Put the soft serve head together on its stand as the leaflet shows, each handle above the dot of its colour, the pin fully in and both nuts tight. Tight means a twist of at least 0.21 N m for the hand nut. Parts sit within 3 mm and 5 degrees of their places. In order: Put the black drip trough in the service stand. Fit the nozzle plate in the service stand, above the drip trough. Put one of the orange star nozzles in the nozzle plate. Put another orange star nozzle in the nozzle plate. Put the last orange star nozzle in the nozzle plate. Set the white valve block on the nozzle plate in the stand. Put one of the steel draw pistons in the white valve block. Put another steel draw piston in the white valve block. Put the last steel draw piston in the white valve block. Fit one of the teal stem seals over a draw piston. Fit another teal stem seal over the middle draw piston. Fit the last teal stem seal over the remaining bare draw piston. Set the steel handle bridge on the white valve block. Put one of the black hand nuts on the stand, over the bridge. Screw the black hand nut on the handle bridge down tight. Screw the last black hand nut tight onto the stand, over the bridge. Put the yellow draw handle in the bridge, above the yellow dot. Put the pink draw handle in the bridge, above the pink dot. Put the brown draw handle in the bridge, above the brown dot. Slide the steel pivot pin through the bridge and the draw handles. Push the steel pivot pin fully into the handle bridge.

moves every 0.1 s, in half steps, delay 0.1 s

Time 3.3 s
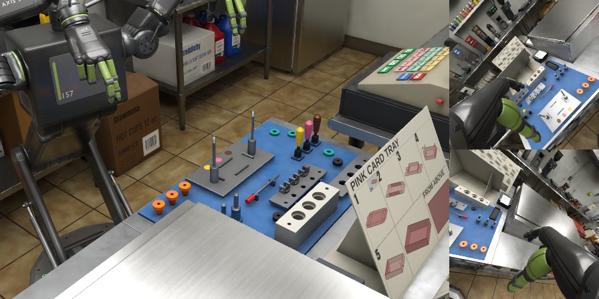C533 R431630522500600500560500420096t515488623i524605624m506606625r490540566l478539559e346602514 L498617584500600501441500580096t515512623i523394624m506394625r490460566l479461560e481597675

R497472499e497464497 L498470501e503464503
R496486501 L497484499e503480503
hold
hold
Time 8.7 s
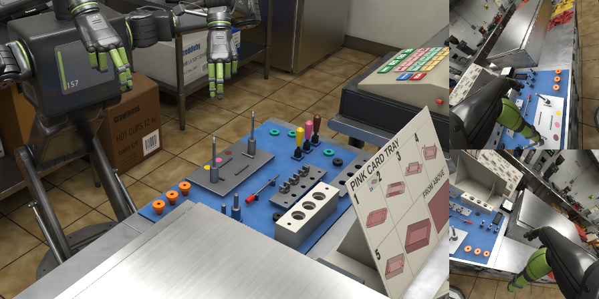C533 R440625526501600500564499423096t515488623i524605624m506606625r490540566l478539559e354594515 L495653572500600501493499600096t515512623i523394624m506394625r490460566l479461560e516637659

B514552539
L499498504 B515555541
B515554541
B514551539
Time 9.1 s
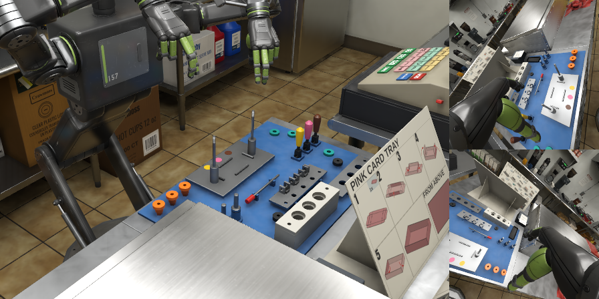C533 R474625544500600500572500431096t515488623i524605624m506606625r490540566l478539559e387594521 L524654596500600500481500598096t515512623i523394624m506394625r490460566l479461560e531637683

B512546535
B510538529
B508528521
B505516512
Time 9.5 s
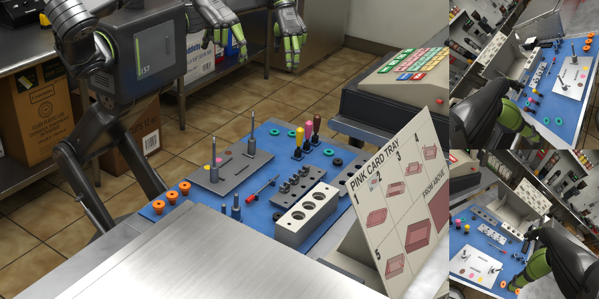C533 R499625561500600499579500439096t515488623i524605624m506606625r490540566l478539559e416594530 L543654618500600500471500596096t515512623i523394624m506394625r490460566l479461560e543637707

hold
hold
hold
hold
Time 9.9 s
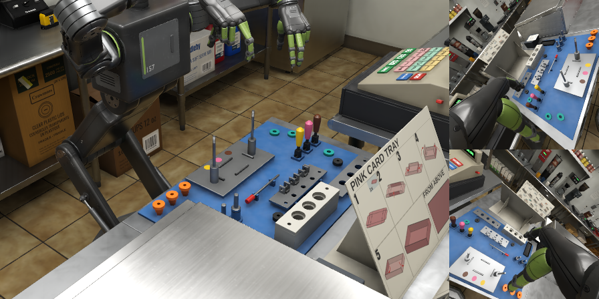C533 R501625562500600500580500440096t515488623i524605624m506606625r490540566l478539559e421595531 L544653619500600500470500595096t515512623i523394624m506394625r490460566l479461560e545637711

hold
hold
hold
hold
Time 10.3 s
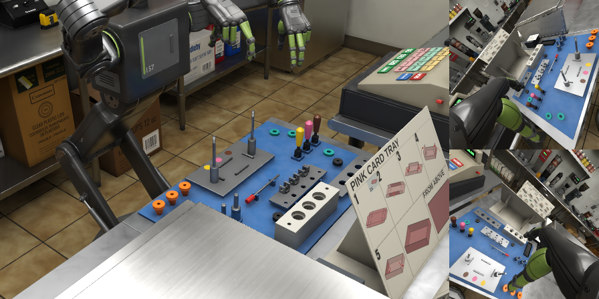C533 R502625563500600500580500440096t515488623i524605624m506606625r490540566l478539559e422594532 L545654620500600500470500595096t515512623i523394624m506394625r490460566l479461560e545637711

hold
hold
R500492494500502500500t500509501i500488501m500491500 L498498501
R503490482500506500500t500512501i500485501m500488500
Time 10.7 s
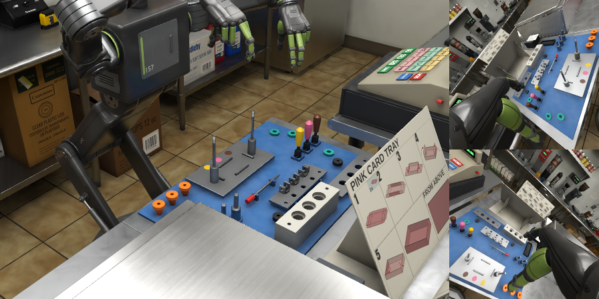C533 R502625562500600500580500439096t515488623i524605625m506606625r490540566l478539559e422594532 L545653620500600500470500595096t515512623i523394624m506394625r490460566l479461560e545637711

R504506465499512498500t500514501i500487500m500488500
R505528450499518498500t500505500i500496500m500490500
R510550436501524496500t500505500i500498500m500495500
R512562429501530496500i500498500m500499500
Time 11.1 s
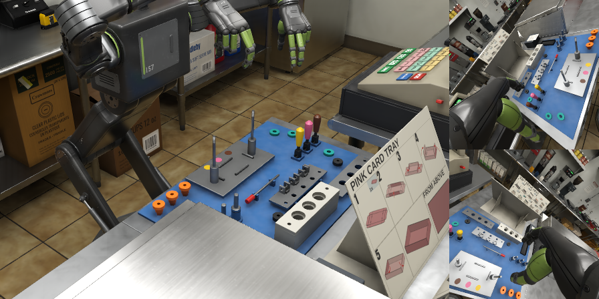C533 R504629554501600500573499431073t515502624i524590625m506590625r490540566l478539559e422596530 L545654620500600500470500595096t515512623i523394624m506394625r490460566l479461560e545637711

R511566427501534496500t500510500i500494500m500498500r500500498l501500499
R512566429499536496500t500504500i500498500m500497500r500500499l501500500e508522487
R511564434499536496500t500499500i500501500m500499500r500500501
R510560438499536496500i500503500r500500501
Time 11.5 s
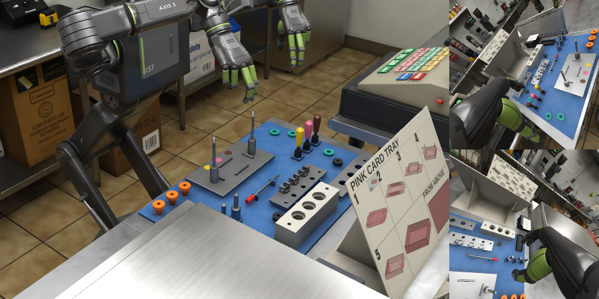C533 R507643538504600500552498415063t515509624i524586625m506588625r490540565l479539559e423602526 L545654620500600500470500595096t515512623i523394624m506394625r490460566l479461560e545637712

R510560438499536496500
R511558440498536494500
R509556441500538494500
R509554443501536496500e527522498
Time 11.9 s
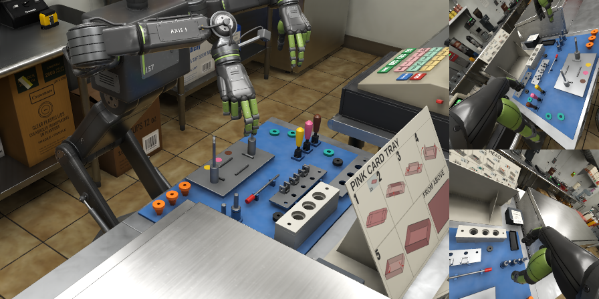C533 R511657525507600499527497404068t515506624i524588625m506589625r490540566l479539559e427608524 L545654620500600500470500595096t515512623i523394624m506394625r490460566l479461560e545637712

R509554443499536496500e530522501
R509554443499536496500e534528500
R509556443499536496500e534532500
R509556443498536494500e536534501
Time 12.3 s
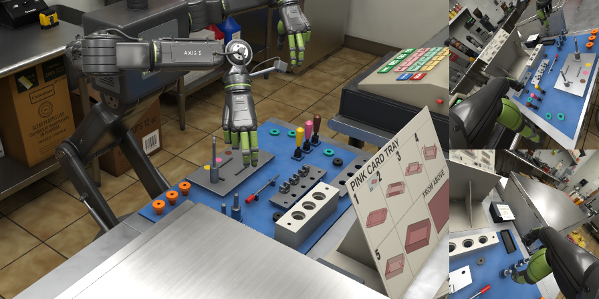C533 R514669512509600497499497400068t515506624i524588625m506589625r490540566l479539559e433614524 L545654620500600500470500595096t515512623i523394624m506394625r490460566l479461560e545637712

R509558443500536494500e539538503
R510558438501536496500
R510560438499536496500
R510564438499536496500
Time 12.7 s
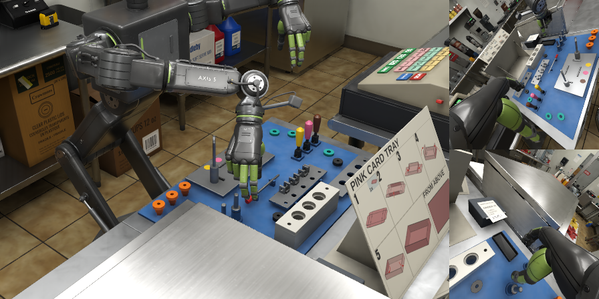C533 R517682498511599495472498404068t515506624i524588625m506589625r490540566l479539559e441622524 L545654620500600500470500595096t515512623i523394624m506394625r490460566l479461560e545637712

R510570436499536496500
R510576438498534494500
R509576447498530494500
R506572458499526496500
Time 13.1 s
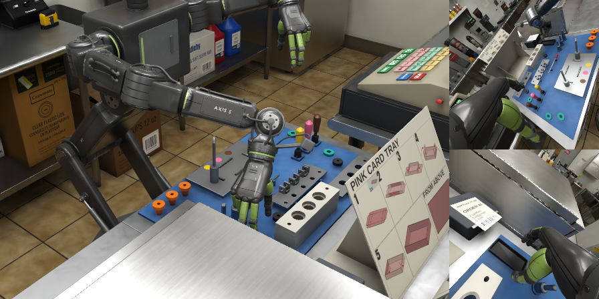C533 R520699484512599492447499415068t515506624i524588625m506589625r490540566l479539559e452635528 L545654620500600500470500595096t515512623i523394624m506394625r490460566l479461560e545637712

R502566474499520498500
R501558489499512498500
R499542496499506498500
R496526499
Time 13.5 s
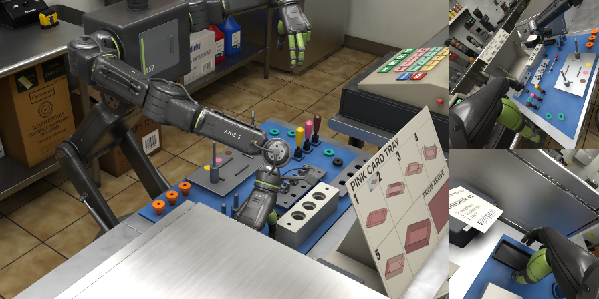C533 R521713479512599490437501423068t515506624i524588625m506589625r490540566l479539559e463650536 L545654620500600500470500595096t515512623i523394624m506394625r490460566l479461560e545637712

R496512501
hold
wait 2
R496498501
R496492501t500505500i500495500m500495500
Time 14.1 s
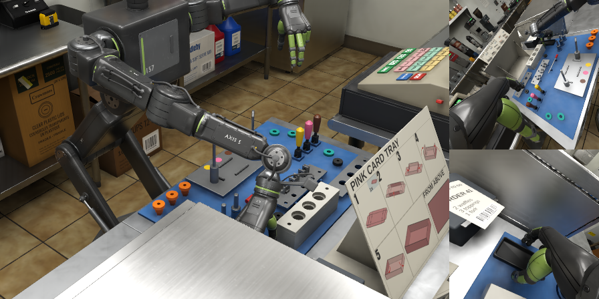C533 R521716479513599490436500423068t515506624i524588625m506589625r490540566l479539559e464653539 L545654620500600500470500595096t515512623i523394624m506394625r490460566l479461560e545637712

R496478501
R494460502500496500500t500505500i500495500m500495500e486464481
R487450506500486500500t500503500i500499500m500498500
R479450513499476503500t500511499i500495500m500495499r500500498l500500498
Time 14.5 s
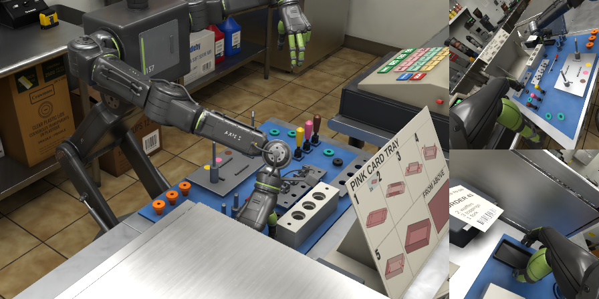C533 R521711479513599490437500422058t515510624i524583625m506584625r490540566l479539559e463649536 L545654620500600500470500595096t515512623i523394624m506394625r490460566l479461560e545637712

R470452518499468503500t500503500i500498500m500498500r499500500l500499500
R465458523501464502500t500498500i500499500m501500500r500500501l500500501
R463464524501464502500i500502500m500502500r500500501l500500501
R466470525499464504500m500501500
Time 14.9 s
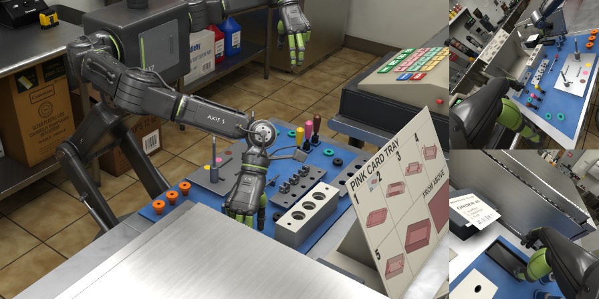C533 R516701483513599492456498410051t515515624i524580625m506581625r490540566l479539559e447636524 L545654620500600500470500595096t515512623i523394624m506394625r490460566l479461560e545637712

R467472523499464504500i500501500
R469474522501464502500
R469474522501466502500e443474484
R471476522499466504500
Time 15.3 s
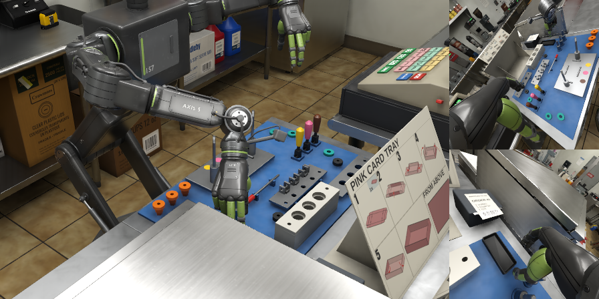C533 R509695488513599494482496402055t515512624i524582625m506582625r490540566l479539560e432629518 L545654620500600500470500595096t515512623i523394624m506394625r490460566l479461560e545637712

R471476522499464504500
R471478522501464502500
R470476520501466502500
R470476520499464503500
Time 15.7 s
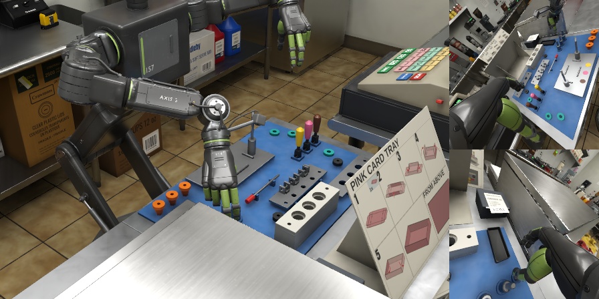C533 R502690493512599496509495401055t515512624i524582625m506582625r490540566l479539560e419625516 L545654620500600500470500595096t515512623i523394624m506394625r490460566l479461560e545637712

R472476519499464503500
R472478519499466503500e448492500
R472478519499466503500
R472476519499464504500
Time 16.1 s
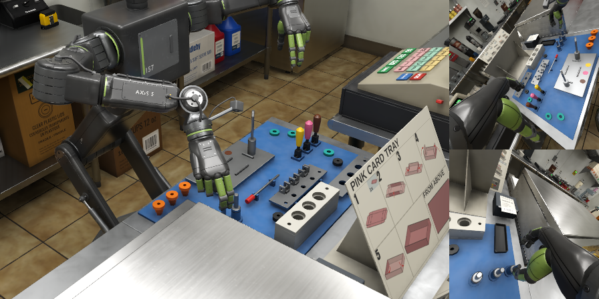C533 R496686497511599498535494407055t515512624i524582625m506582625r490540566l479539560e407624515 L545654620500600500470500595096t515512623i523394624m506394625r490460566l479461560e545637712

R472478519499464504500
R473478521499464503500
R473476521501466502500
R473476521501466502500
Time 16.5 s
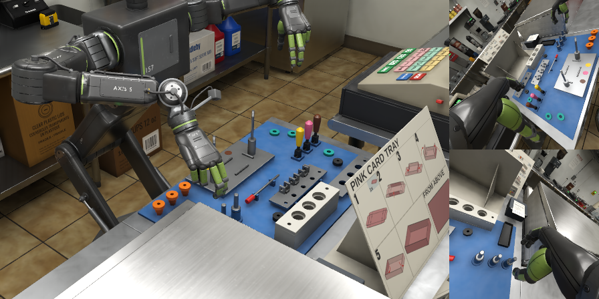C533 R490681501509600499560494420055t515512624i524582625m506582625r490540566l479539560e395625515 L545654620500600500470500595096t515512623i523394624m506394625r490460566l479461560e545637712

R471476522499464503500
R471476522499464504500
R471476522499464504500
R469476522499464503500
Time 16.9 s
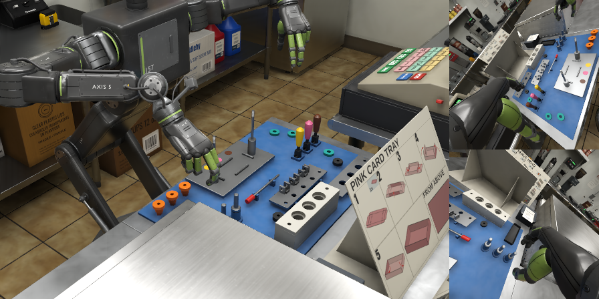C533 R484676506507600500579495439055t515512624i524582625m506582625r490540566l479539560e385628517 L545654620500600500470500595096t515512623i523394624m506394625r490460566l479461560e545637712

R467474523499464503500
R468474525499464504500
R466472525499464504500
R464474526499466503500
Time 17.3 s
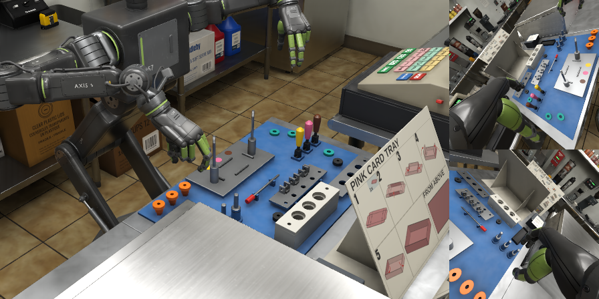C533 R478671511504600500593496462055t515512624i524582625m506582625r490540566l479539560e377631519 L545654620500600500470500595096t515512623i523394624m506394625r490460566l479461560e545637711

R465478528501468502500
R467482527501472502500
R470490524499478503500
R476498518499482503500
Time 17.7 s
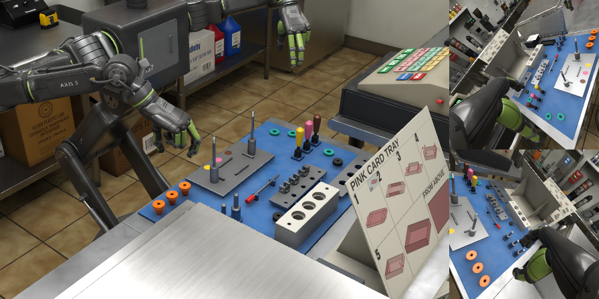C533 R470667516503600500599497486055t515512624i524582625m506582625r490540566l479539560e371634521 L545654620500600500470500595096t515512623i523394624m506394625r490460566l479461560e545637711

R485506511501488502500
R492508507501494502500
R497504503
hold
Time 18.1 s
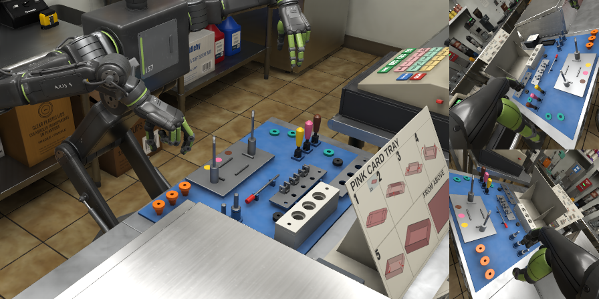C533 R466668519502600499600498495055t515512624i524582625m506582625r490540566l479539560e368636522 L545654620500600500470500595096t515512623i523394624m506394625r490460566l479461560e545637711

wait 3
R499498503
R499496503
R499496503
hold
